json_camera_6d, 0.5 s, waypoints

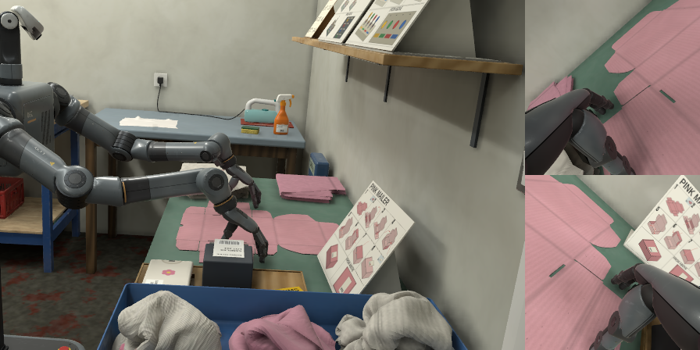R -61 214 1541, -16 96 23, 99 14 8, 96, tips 17 -13 122, 29 106 123, 6 109 125, -18 107 121. L -81 96 1981, -15 96 25, -99 -13 -8, 96, tips 17 13 122, 29 -106 123, 6 -109 124, -18 -107 121. Base. Camera 626, 8 -96 -26
{"right": {"position": [-0.061, 0.214, 1.541], "rotation": [-0.044, -0.243, 0.969, 0.987, 0.142, 0.080], "gripper": 0.096, "thumb": [0.017, -0.013, 0.122], "index": [0.029, 0.106, 0.123], "middle": [0.006, 0.109, 0.125], "ring": [-0.018, 0.107, 0.121]}, "left": {"position": [-0.081, 0.096, 1.981], "rotation": [0.045, 0.263, -0.964, -0.988, -0.130, -0.082], "gripper": 0.096, "thumb": [0.017, 0.013, 0.122], "index": [0.029, -0.106, 0.123], "middle": [0.006, -0.109, 0.124], "ring": [-0.018, -0.107, 0.121]}, "base": [0.000, 0.000, 0.000]}

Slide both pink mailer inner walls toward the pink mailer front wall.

{"right": {"position": [-0.111, 0.213, 1.539], "rotation": [-0.046, -0.248, 0.968, 0.982, 0.166, 0.089], "gripper": 0.096, "thumb": [0.017, -0.013, 0.122], "index": [0.029, 0.106, 0.124], "middle": [0.006, 0.104, 0.126], "ring": [-0.018, 0.107, 0.121]}, "left": {"position": [-0.126, 0.099, 1.966], "rotation": [0.044, 0.262, -0.964, -0.984, -0.154, -0.087], "gripper": 0.096, "thumb": [0.017, 0.013, 0.122], "index": [0.029, -0.106, 0.123], "middle": [0.006, -0.105, 0.126], "ring": [-0.018, -0.107, 0.121]}, "base": [0.000, 0.000, 0.001]}
